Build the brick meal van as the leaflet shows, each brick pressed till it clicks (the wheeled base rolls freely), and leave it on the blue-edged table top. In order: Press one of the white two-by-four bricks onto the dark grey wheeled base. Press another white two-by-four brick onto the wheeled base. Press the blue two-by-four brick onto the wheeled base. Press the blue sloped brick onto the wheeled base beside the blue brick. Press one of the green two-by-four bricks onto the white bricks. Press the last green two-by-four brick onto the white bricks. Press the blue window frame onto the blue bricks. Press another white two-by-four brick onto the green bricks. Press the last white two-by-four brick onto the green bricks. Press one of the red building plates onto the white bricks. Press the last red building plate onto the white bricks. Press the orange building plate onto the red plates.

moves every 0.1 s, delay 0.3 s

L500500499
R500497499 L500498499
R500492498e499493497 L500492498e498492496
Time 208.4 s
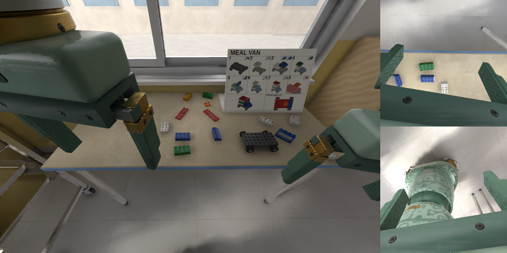C545 R554553269500600500598500481110e622516250 L473538274500600500402500519110e411506300

R499486498501500500500e498486494 L499486498501500500500e496484492
R499481497e498480492 L499481497e495479489
R499476498e497478492 L500477498e496477488
R500477500e497479493 L500476500e497478489
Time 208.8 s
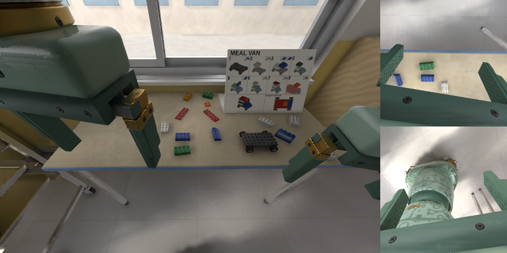C546 R554553270500600500598500481110e622517250 L473537274500600500402500519110e411506300

R500479500e497479492 L500478500e496479490
R500481499e498481492 L500482498e496481491
R500484499e498483493 L500485499e497483492
R500485500e498483494 L500484500e497484493
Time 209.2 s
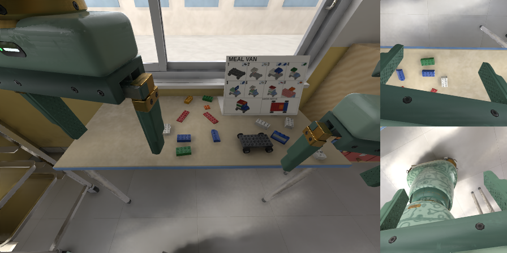C546 R555551274500600500598500481110e622516251 L474536278500600500402499519110e410505300

R500483500e498482494 L500483500e497482492
R500481499e498481493 L500482499e497481492
R500482498e498480493 L500482499e497481492
R500481500e498479493 L500481500e497480491
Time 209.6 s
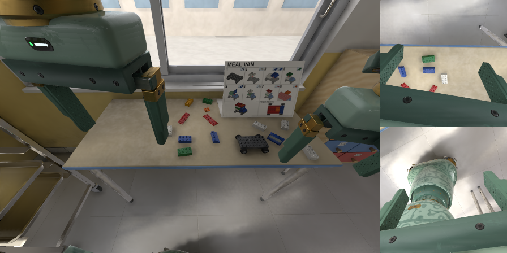C546 R556551278500600500598500481110e621515252 L475536282499600500402499519110e409504301

R500483500e498481494 L500482500e497481492
R500482500e498481494 L499482499e497481492
R500481500e498480494 L500481500e497481492
R500483500e498481495 L500482500e498482493
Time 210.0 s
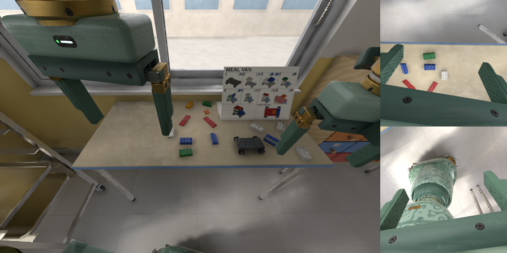C545 R556552282500600500598500481110e621515253 L476536286500600500402500519110e409504301

R500483500e498481495 L500483500e498481493
R500480500e497479494 L500481500e498479492
R500482499e497480495 L500482500e498481493
R500485500e498481495 L500484501e498482494
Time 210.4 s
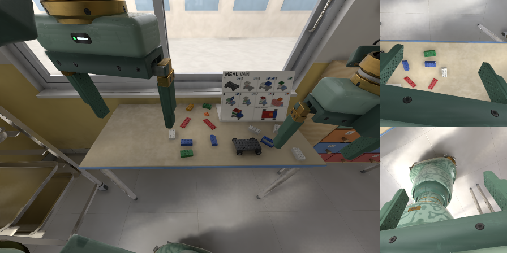C545 R557553286500600500598500481110e621515255 L476537290499600500402499519110e409504302

R500489501e498483496 L500489501e498484495
R500494501500500500500e499490498 L500494501e499490497
L500499500
hold
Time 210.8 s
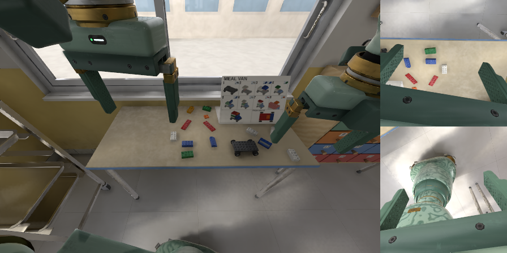C545 R558554290500600500598500481110e621515256 L477538295500600500402500519110e409504302

hold
R500499499500500500500 L500498499
hold
R506502497499502500500
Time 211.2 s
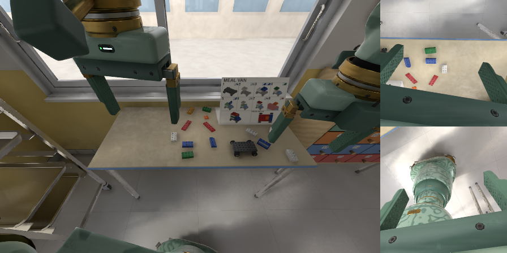C546 R558555291500600500598500481110e621514256 L478540296499600500402499519110e409504303

R515505495499505500500 L500499500499500500500
R525510492499508500500
R534515488498511499500 L500499499500500500500
R540520485497514499500
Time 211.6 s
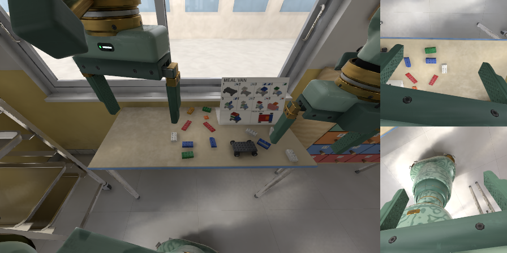C546 R560556291500600499598499479110e622515256 L478540296500600500402500519110e409504303

R541522484497515499500
R541525483497515499500
R541528481497516499500
R539530480497516499500
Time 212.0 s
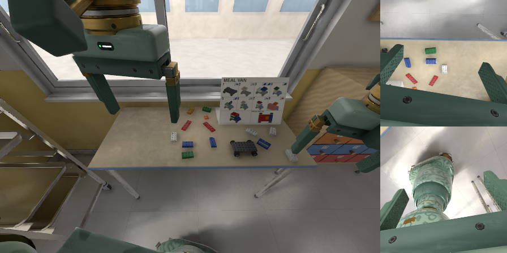C545 R576564286500600496592498461110e629521244 L478540296500600500402500519110e409504303

R537531480498515498500
R536533479497515498500
R534534478497516499500
R532536478497516499500
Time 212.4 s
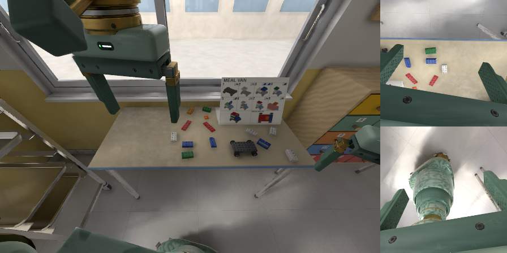C545 R593576278499600492581496441110e636530226 L478540296500600500402500519110e409504303

R530536478497515499500
R527535479498515498500
R523532481498513498500
R517525485498510499500
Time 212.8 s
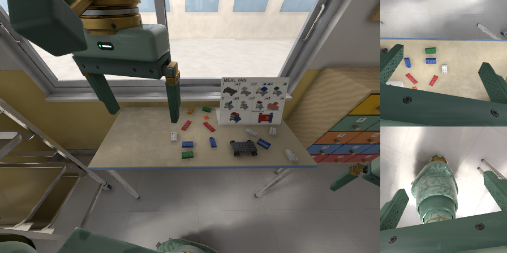C545 R608592269498599487565492424110e636539210 L478540296500600500402500519110e409504303

R512518490499507499500
R507510494499504499500
R502503497500502500500
hold
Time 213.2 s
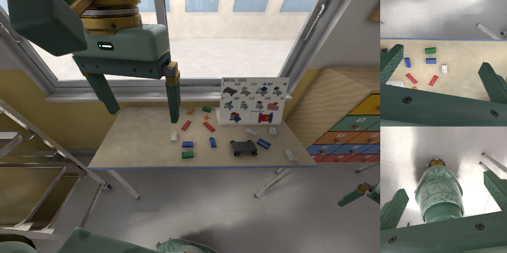C545 R617605262497599485550488414110e635542200 L478540296500600500402500519110e409504303

hold
hold
hold
hold
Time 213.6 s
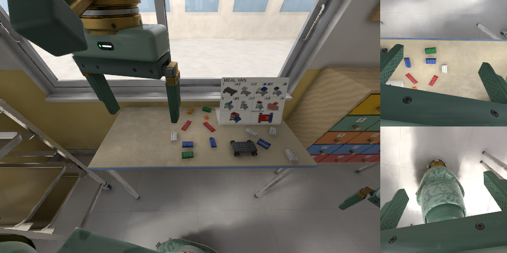C545 R618607260497599485548488413110e635542198 L478540296500600500402500519110e409504303

R500498500
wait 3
B501499500
B504495500
R500500500 B507490499
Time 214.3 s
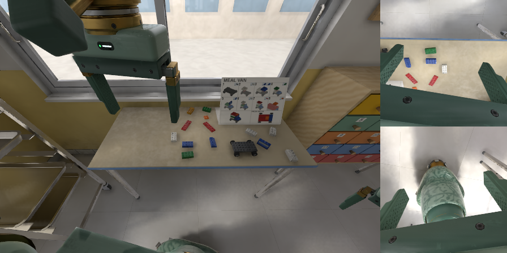C545 R618606261497599485548488413110e635542198 L478540296500600500402500519110e409504303

B510486498
B513481498
B516477498
B518473498
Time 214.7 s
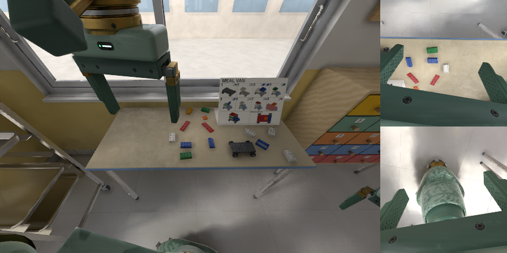C545 R618606261497599485548488413110e634542198 L478540296500600500402500519110e408504302

L501500500 B521470498
B523467497
B525463497
B528461497
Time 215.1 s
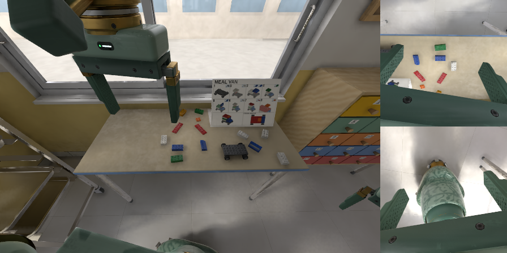C545 R618606261497599485548488413110e633542197 L478540296500600500402500519110e407504302

B529459496
B529458496
B530457497
B531456496
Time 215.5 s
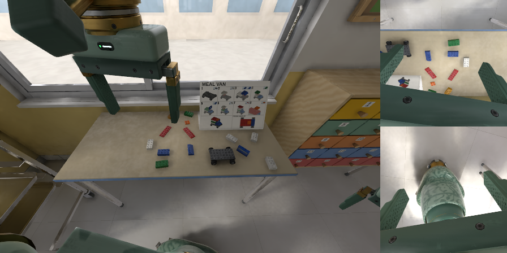C545 R618606261497599485548488413110e632542197 L478540296500600500402500519110e406504302

B530456496
B530456496
B530457496
B528460497
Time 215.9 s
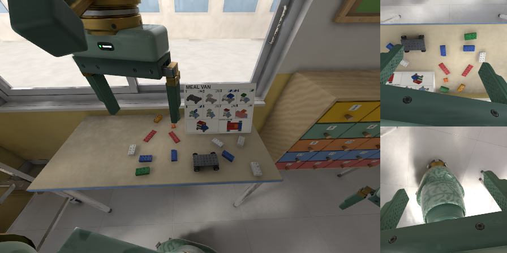C545 R618606261497599485548488413110e632542197 L478540296500600500402500519110e406504301

B527462497
B525464497
B523467497
B521470497
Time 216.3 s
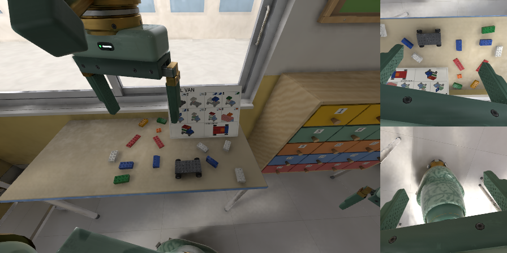C546 R618606261496599484548488413110e632542197 L478540296499600500402500519110e406504302

B518474498
B515478498
B513482498
B510486499
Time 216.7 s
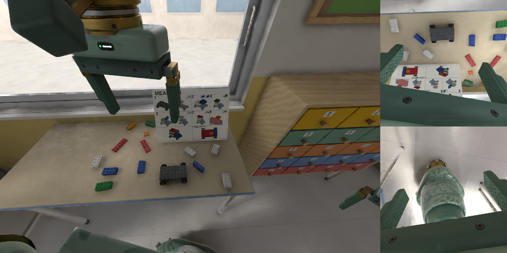C545 R618606261496599485548488413110e633542197 L478540296499600500402500519110e407504302

B506490500
B503495500
hold
hold
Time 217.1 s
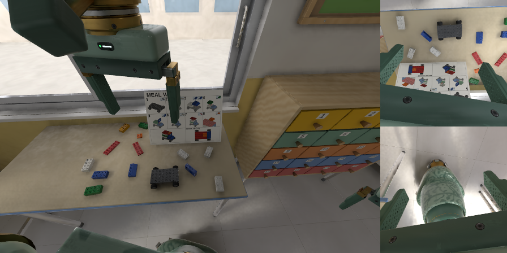C546 R618606261496599484548488413110e634542198 L478540296499600500402500519110e408504302

hold
hold
hold
hold
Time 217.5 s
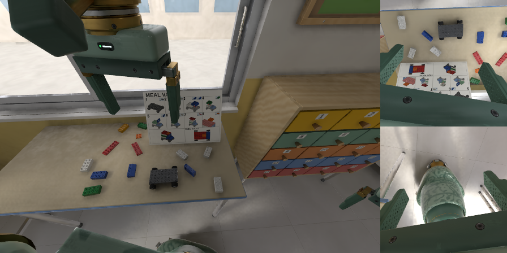C545 R618606261497599485548488413110e635542198 L478540296500600500402500519110e409504303

L503504500500497500500
L508510501500492500496
L515522502500487500500
L520533503500483500493
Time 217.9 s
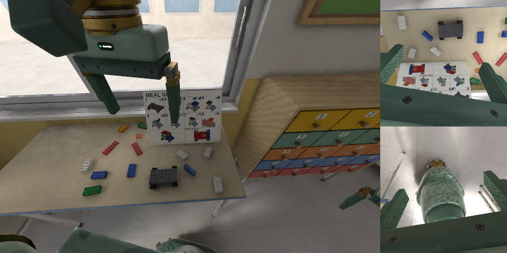C545 R618606261497599485548488413110e635542198 L478540296500600500402500519110e409504303

L523540504500480500500
L524544504500478499497
L525546504500477499500
L525546504500477499497
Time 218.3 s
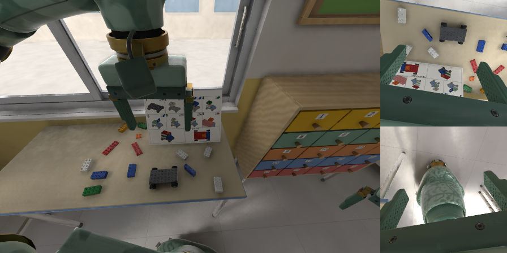C545 R618606261497599485548488413110e635542198 L485551297499600500400499497103e414508308

L526546504500477499500
L526546505501477500497
L525546504501477500500e525534509
L525545504500478499497e523537506
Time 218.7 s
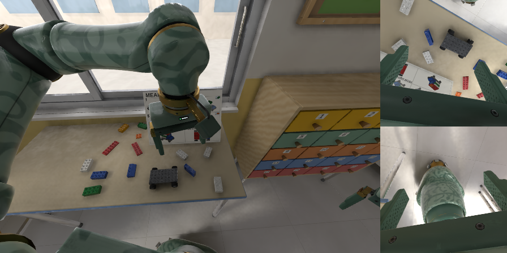C545 R618606261497599485548488413110e635542198 L496571299499600499407499464097e424520315

L525545504500478499500
L525545505501477499497
L525546505501477499500
L525546504501478499497
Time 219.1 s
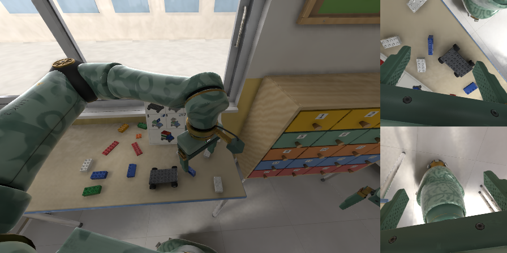C545 R618606261497599485548488413110e634542198 L507591300499600499424499435091e436534319

L525546504500478499500
L525546505500477500497
L525546505501477500500e523538488
L524545504501478499497
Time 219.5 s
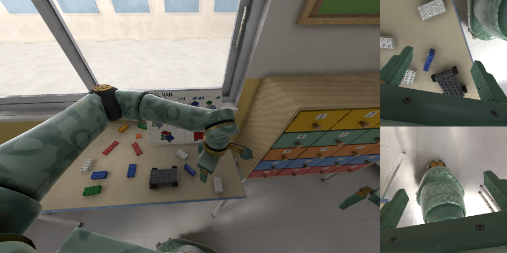C545 R618606261497599485548488413110e635542198 L518611302500600499450499413085e446549318

L519543503501479499500
L513539503501482499500
L507531502501486499500
L502521501501491499500
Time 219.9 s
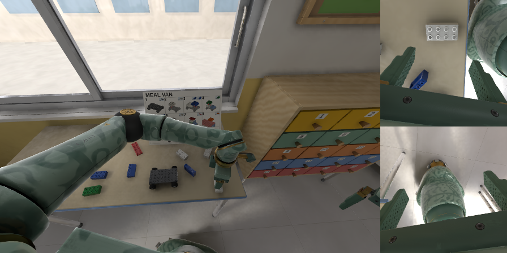C545 R618606261497599485548488413110e634542198 L528631304499600499482499402079e456564313

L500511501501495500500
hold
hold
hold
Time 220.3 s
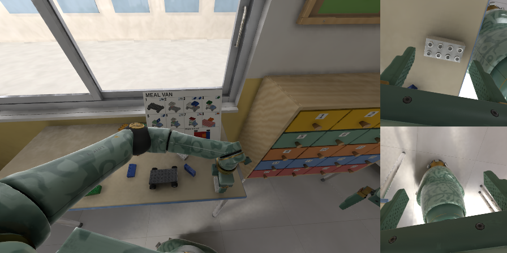C545 R618606261497599485548488413110e634542198 L531643304500600500500500400079e460573308

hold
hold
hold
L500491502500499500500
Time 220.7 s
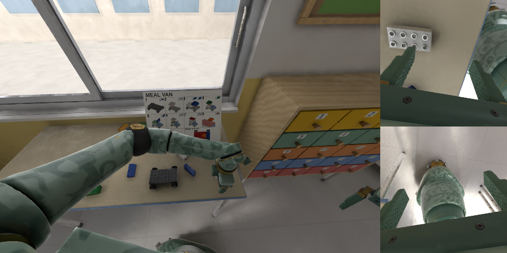C545 R618606261497599485548488413110e635542198 L531643305500600500501500400079e460574308

L500484507500498500500
L502485520500496500500
L504491532500495500500
L504502534500494500500
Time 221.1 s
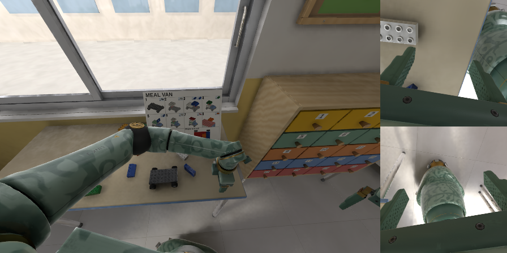C545 R618606261497599485548488413110e634542198 L531641306500600500502500400079e460573309

L503512527500495499500
L502516516500496499500
L501516506500497500500
L500510501
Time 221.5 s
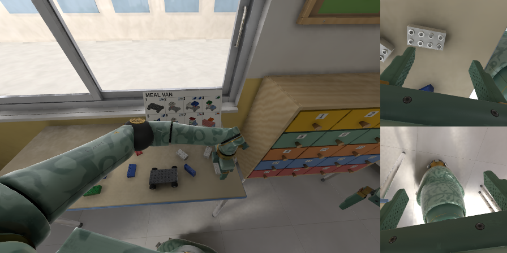C545 R618606261497599485548488413110e634542198 L532639318500600500509500400079e462570310

hold
L500500499
L500500499
hold
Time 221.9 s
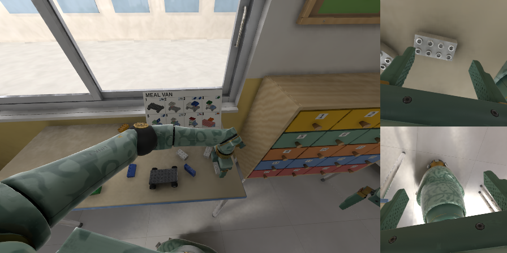C545 R618606261497599485548488413110e634542198 L533645321500600500513500401079e464572308

hold
L500503505
L501506509
L501511509
L501514507
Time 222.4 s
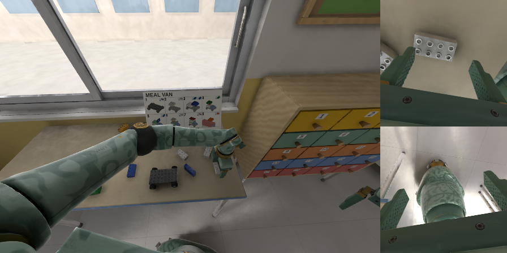C545 R618606261497599485548488413110e634542198 L533645321500600500512500401079e464572308

L501513504
L500510501
L500506500
hold
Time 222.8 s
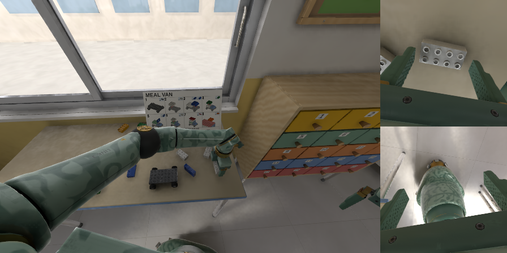C545 R618606261497599485548488413110e634542198 L533649325500600499512499401079e467574306

hold
L499499499501499500476
hold
L500500500
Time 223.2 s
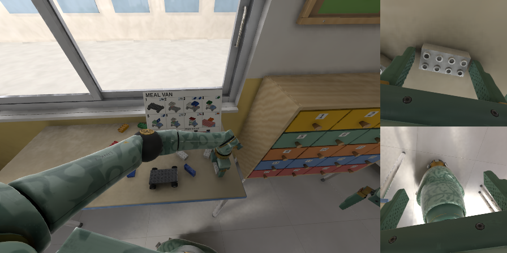C545 R618606261497599485548488413110e634542198 L533652325500600500512500401079e468576304

hold
hold
L500500500500500499492
hold
